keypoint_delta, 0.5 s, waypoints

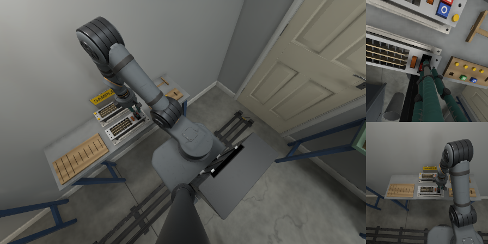R -313 721 406, 0 100 0, -21 0 98, 25. Base. Camera 799, 0 91 42, 100 0 0

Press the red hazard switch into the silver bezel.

R500507500495500524505500476 B500500500
